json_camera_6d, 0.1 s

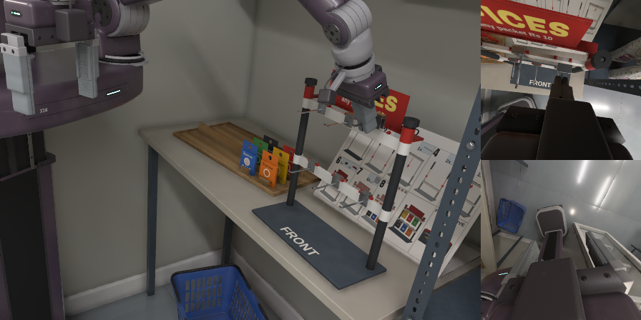R -245 -87 578, -9 91 41, -47 32 -82, 94. L 252 -72 853, 34 71 62, 52 41 -75, 3. Base. Camera 601, 10 -91 -41
{"right": {"position": [-0.245, -0.087, 0.578], "rotation": [0.875, 0.273, -0.399, -0.474, 0.324, -0.818], "gripper": 0.094}, "left": {"position": [0.252, -0.072, 0.853], "rotation": [0.783, -0.579, 0.230, 0.523, 0.409, -0.748], "gripper": 0.003}, "base": [0.000, 0.000, 0.000]}

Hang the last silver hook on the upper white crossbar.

{"right": {"position": [-0.245, -0.087, 0.578], "rotation": [0.876, 0.271, -0.400, -0.474, 0.323, -0.819], "gripper": 0.094}, "left": {"position": [0.251, -0.072, 0.854], "rotation": [0.782, -0.579, 0.230, 0.523, 0.410, -0.748], "gripper": 0.000}, "base": [0.000, 0.000, 0.000]}
